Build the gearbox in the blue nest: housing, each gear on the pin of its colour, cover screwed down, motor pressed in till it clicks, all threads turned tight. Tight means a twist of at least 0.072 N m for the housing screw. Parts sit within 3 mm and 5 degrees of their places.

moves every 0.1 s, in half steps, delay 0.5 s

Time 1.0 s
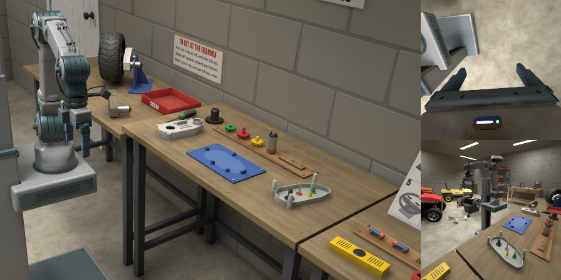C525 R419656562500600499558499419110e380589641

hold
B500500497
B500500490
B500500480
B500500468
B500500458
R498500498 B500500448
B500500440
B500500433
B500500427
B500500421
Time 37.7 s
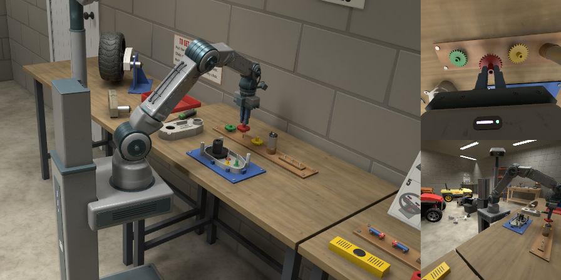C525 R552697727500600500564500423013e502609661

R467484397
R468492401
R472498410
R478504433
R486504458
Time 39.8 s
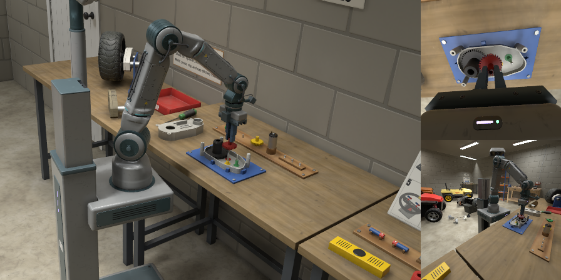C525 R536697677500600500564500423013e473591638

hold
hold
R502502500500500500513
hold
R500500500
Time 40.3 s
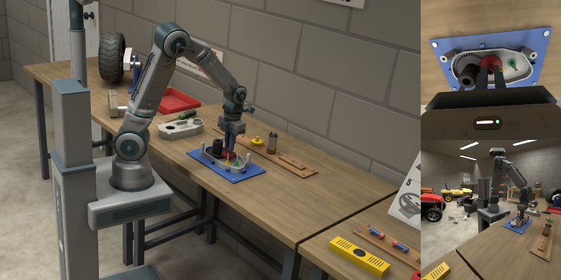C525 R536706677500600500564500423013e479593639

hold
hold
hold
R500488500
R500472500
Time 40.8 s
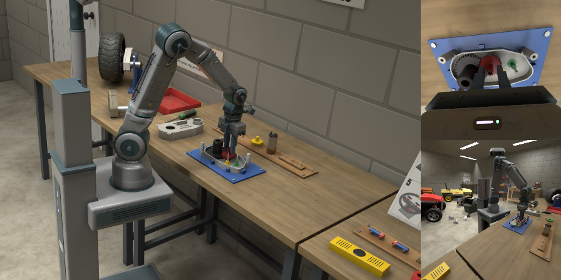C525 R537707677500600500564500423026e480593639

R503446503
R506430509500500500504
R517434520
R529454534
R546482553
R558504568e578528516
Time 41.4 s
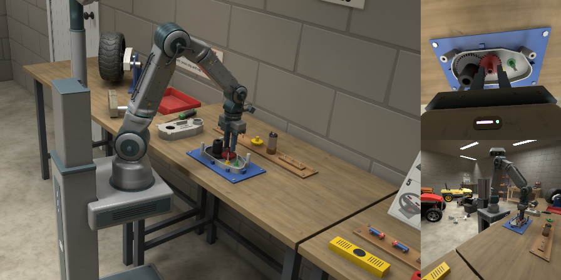C525 R536704677500600500564500423026e478592639

R565520579e594540522
R567528580
R567530582
R565532581
R562532577
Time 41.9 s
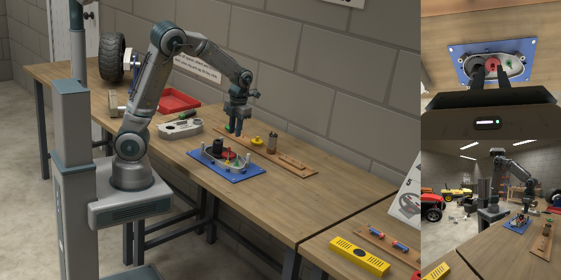C525 R542691684500600500564500423026e478592640

R558530568
R543522551
R527514533
R512504514
hold
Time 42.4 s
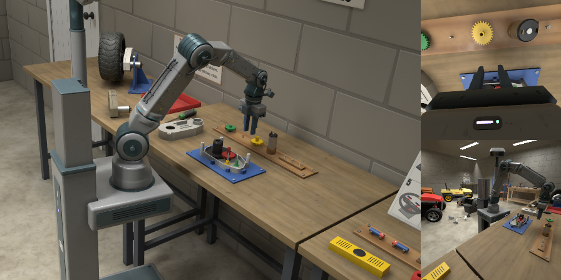C525 R558698704500600500564500423030e500604648

R502500500
R500500500
hold
R498508500
R499520502
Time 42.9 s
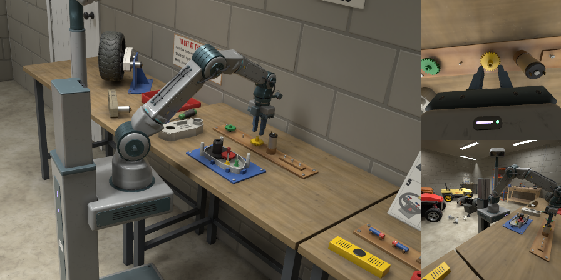C525 R568703716500600500564500423030e510614657

R499532502
R499536502
R498528500
R500514500
hold
hold
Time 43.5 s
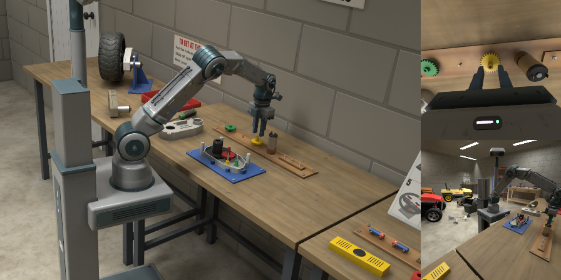C525 R568705716500600500564500423030e510614657

R500500500500500500470
hold
hold
hold
hold
hold
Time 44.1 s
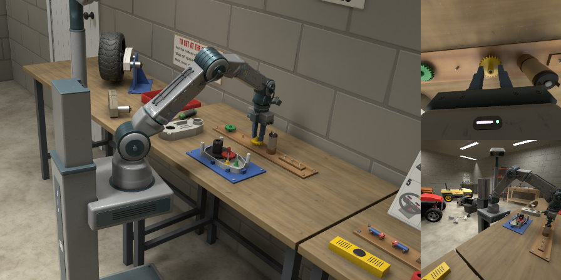C525 R568710716500600500564500423030e512616658

R500486500
R500470498
R494444491
R487430481
R474430463
R462446445
R451468426498502500500
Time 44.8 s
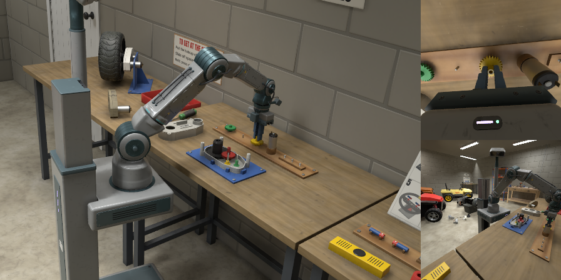C525 R568709716500600500564500423013e512616658

R441484411e435448446
R438494406
R435498405
R436498407
R436496408500502502500
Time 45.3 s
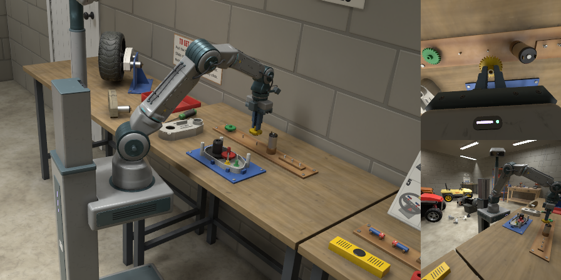C525 R563695709500600500564500423013e503607652

R439496412
R445498419
R458498438
R474498459
R489500480
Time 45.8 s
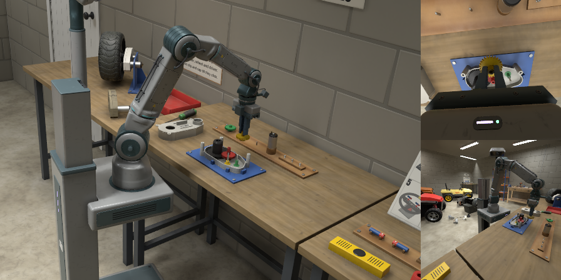C525 R548693686500600500563500422013e484595640

hold
R500500500
hold
hold
R500510500
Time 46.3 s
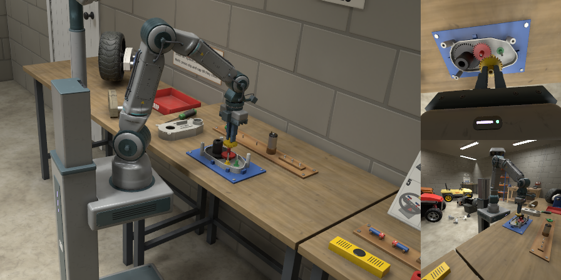C525 R536692669500600500562500422013e467589637

R500522500
R500530500
R500528500500498498500
R498532500
R500536500
R502536500
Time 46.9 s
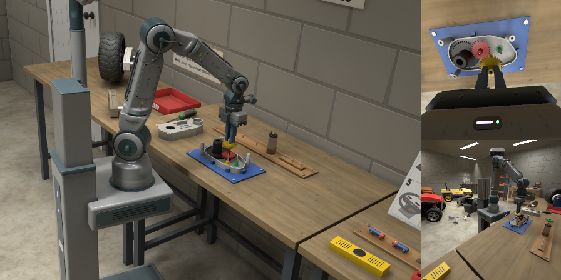C525 R535693668500600500562500422013e467589637

R500530500
R500524500
R500518500
R500510500
R500504500
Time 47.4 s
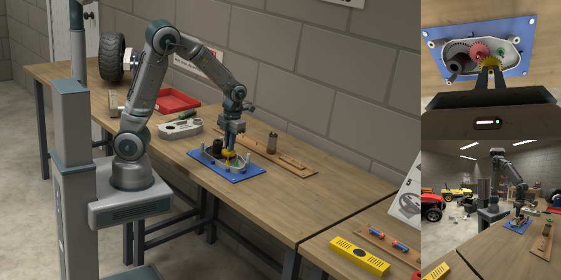C525 R535702668500600500563500422013e472590637

hold
hold
R500502500500500500513
hold
hold
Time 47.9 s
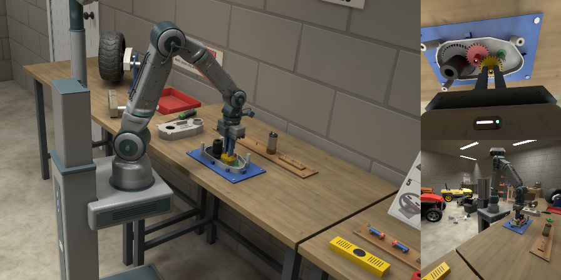C525 R535706668500600500563500422013e475591636

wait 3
R500486500
R500468502
R500442510
R502426524500500500504
R503430545
R505450565
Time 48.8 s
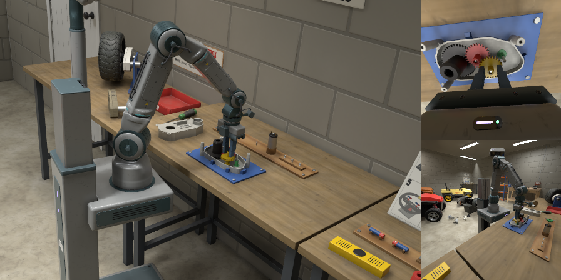C525 R535707668500600500563500422026e476592637

R508482584
R508506601
R507524612
R507530614e577530530
R509530613e575534539
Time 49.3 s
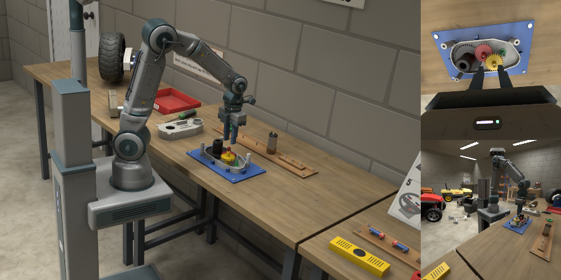C525 R536693673501600500563499422030e468590638

R509528611
R507528614
R507526614
R509524613
R509524611502498500500
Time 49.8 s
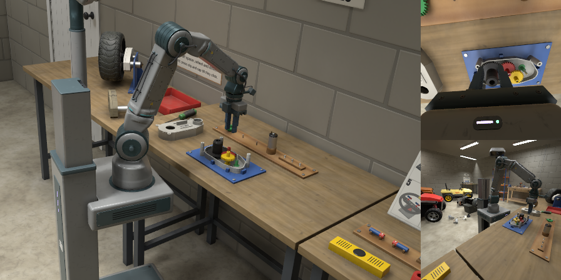C525 R537694697500600499563499422030e482594644

R508522607
R508520599
R506514575
R504510549
R503504522
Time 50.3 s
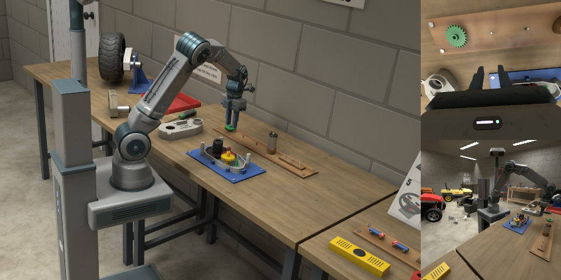C525 R539700726500600499563500422030e497605659

R500502508500500500500
hold
hold
hold
hold
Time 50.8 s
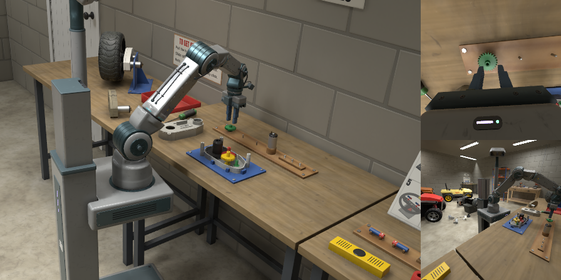C525 R541705747500600500564500423030e503616674

R498510500
R496522501
R496532501
R498530500
R500520500
hold
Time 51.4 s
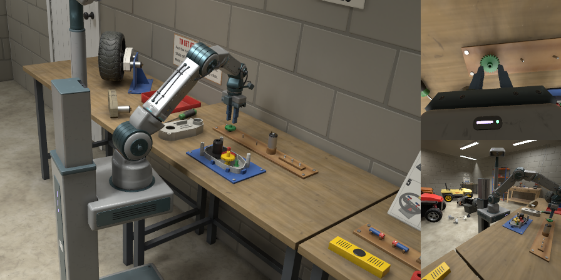C525 R541705749500600500564500423030e504617675

hold
R500498500500500500470
hold
hold
hold
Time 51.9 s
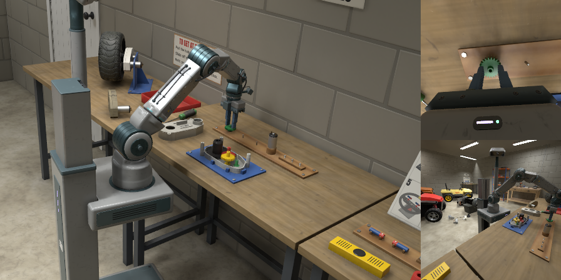C525 R540711749500600500564500423030e505618676

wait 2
R500486500
R500468498
R500444490e490478478
R500432475e488470466
R504438450
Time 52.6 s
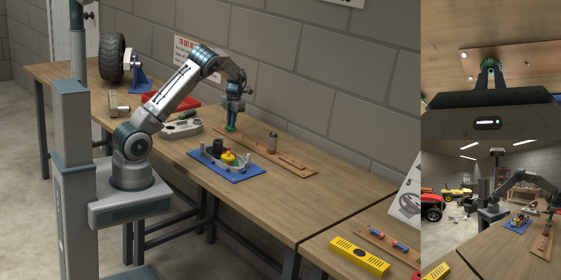C525 R540711749500600500564500423013e505619676

R502454425
R503474404
R504488392
R505496386
R504496384
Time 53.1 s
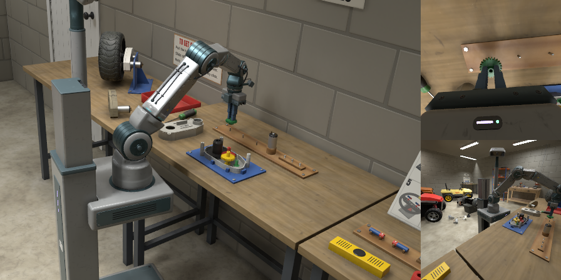C525 R540700746500600500564500423013e503615672

R504494384
R504496384500502500500
R506496383
R505496386
R505496386
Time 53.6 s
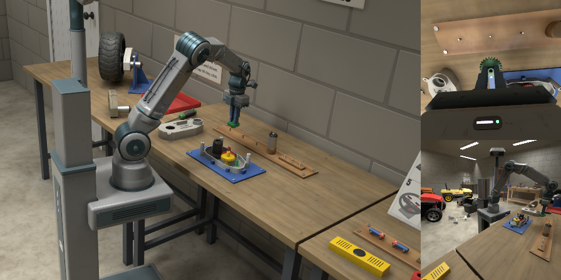C525 R542695720500600500564500423013e496603656

R505496386
R504496390
R504496398
R504498425
R502498450
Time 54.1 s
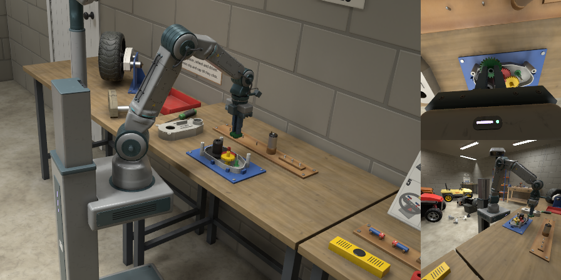C525 R543694691500600500563500422013e484595642

R501500477
hold
hold
hold
R500512500
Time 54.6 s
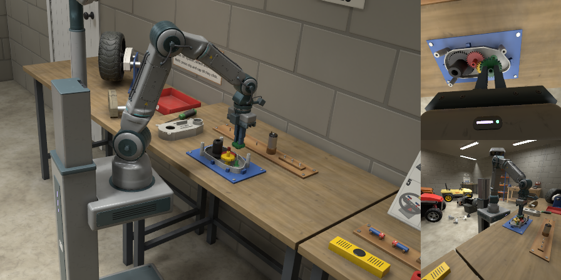C525 R544694667500600500563500422013e475591636

R500526500
R500532500
R500530500
R500530498
R500532498
R500528500e520508491
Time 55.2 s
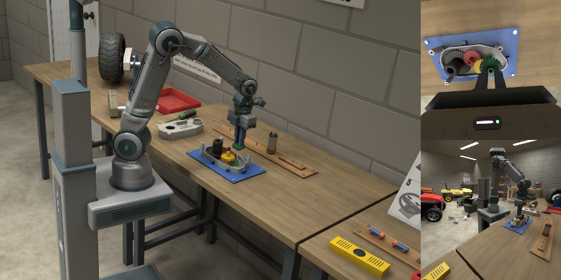C525 R544694665500600500563500422013e475591635

R500522500e517506492
R502512500
R502506500
hold
hold
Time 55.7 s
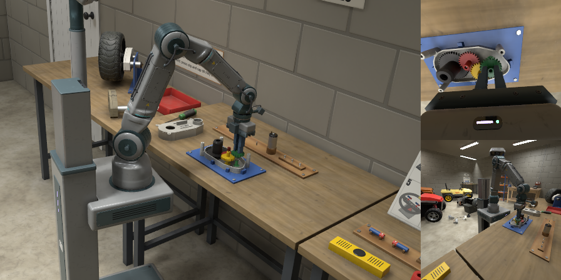C525 R544702665500600500563500422013e479593635

R502502500500500500513
hold
hold
hold
hold
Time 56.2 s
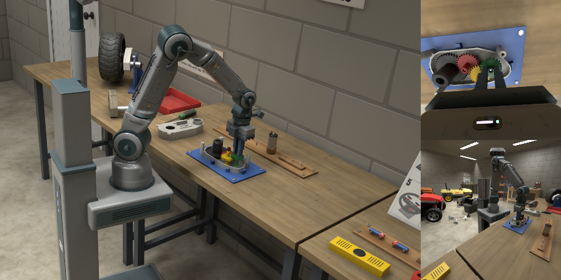C525 R544705666500600500563500422013e482593634

hold
R498486500
R497470503
R492448510
R483436523500500500504
R467442543
R453462561
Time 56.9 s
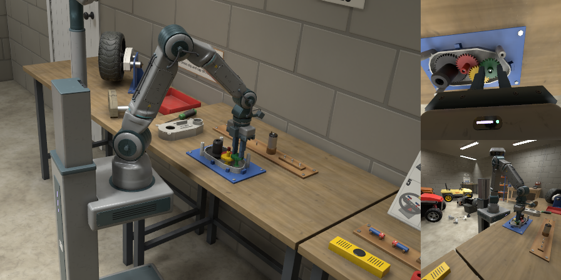C525 R544705665500600500563500422026e482594634

R440486576500502500500
R435500586
R429506589500504500500
R430508591
R429510589500502502500
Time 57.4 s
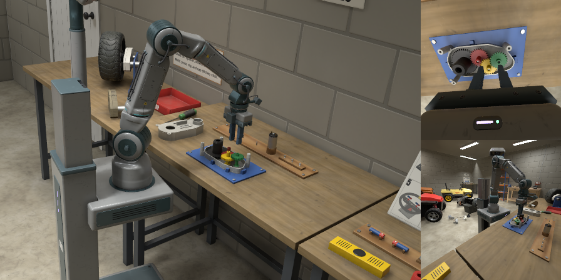C525 R539693671500600500563500422030e473591636

R430510591500502502500
R432510591
R432508591500502500500
R432508591
R432508591500502500500
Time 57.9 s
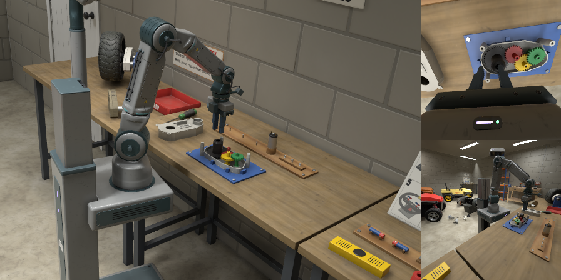C525 R523693693501600500561499421030e467589641

R431510589e532516539
R431508589502502500500
R435508586502504500500
R439508579
R453506561
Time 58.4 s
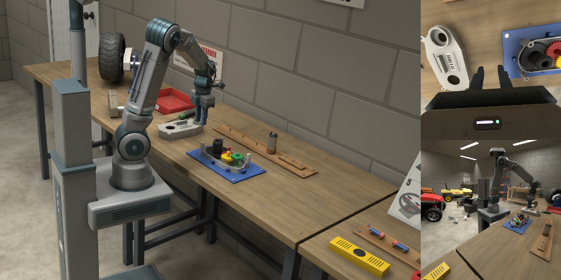C525 R505695716500600500560500420030e471591648

R470504538
R488502517
hold
R500500500
hold
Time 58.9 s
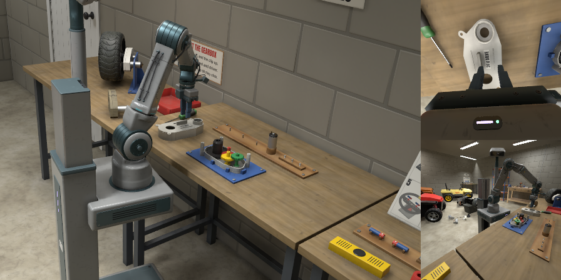C525 R489697737501600500558500419030e477596660

hold
R500508500
R498522500
R496542501
R497554503
R498548500
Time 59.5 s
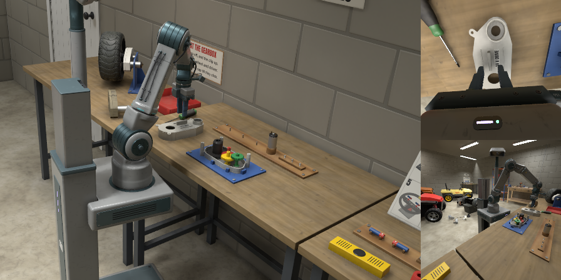C525 R486698741500600500558500419030e478597664

R500532500
R500516500500500500500
R500506500
hold
R500498500500500500470
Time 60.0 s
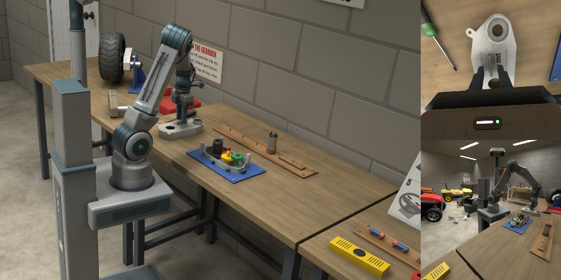C525 R485706741500600500558500419030e480599667

hold
hold
R500500498
hold
hold
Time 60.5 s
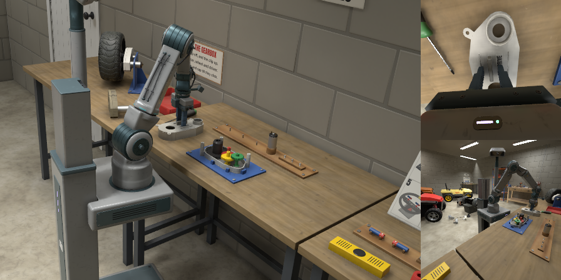C525 R485710741500600500558500419030e482601669

hold
hold
hold
hold
R500484500
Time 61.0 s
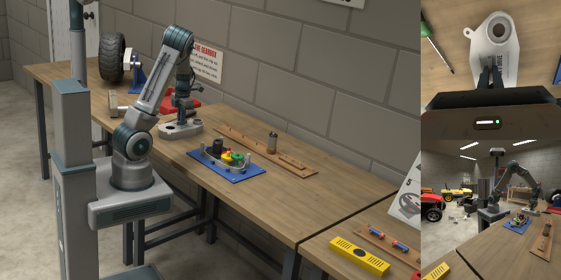C525 R485709741500600500558500419007e482601669

R502466500
R510442491500506500500
R522428480500516500500e479476456
R540430463500528500500
R558444449500538500500
R572460433500550500500
R580468425500556500500
R586472421498560500500
R588476421498560500500
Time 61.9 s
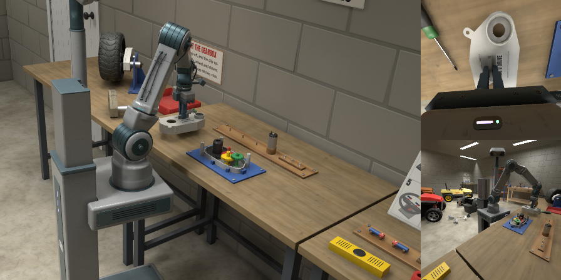C525 R487700739500600500554500416007e479597663

R588480421498560500500
R587486419500560500500
R588494421500562500500
R590500420500562498500
R589502418498562499500
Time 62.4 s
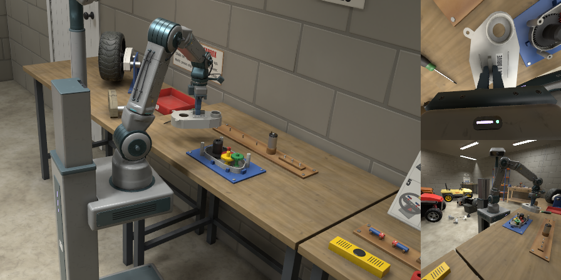C525 R505689723500600500515500401007e472592651

R588504421498560500500
R581504427500556500500
R569506438500548500500
R551502455500534498500
R532502472498522499500
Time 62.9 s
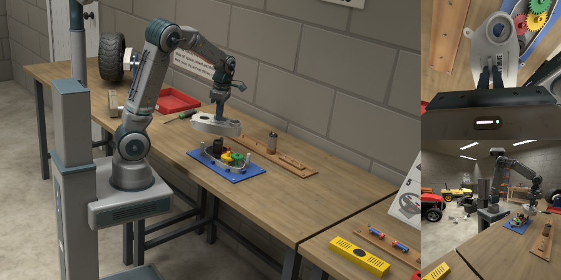C525 R527686703500600501462500407007e472591646

R515500486
R503498495500502500500
hold
hold
R500500502500500500500
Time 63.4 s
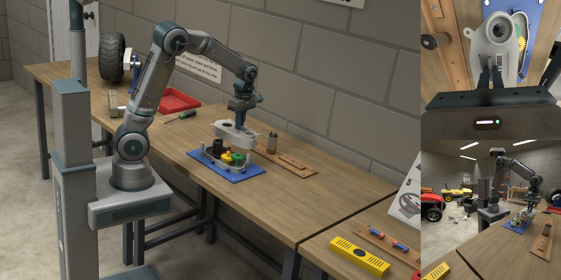C525 R546687686500600500426500433007e478593644

R493500496
R482500486
R464498472
R449498459
R446506458
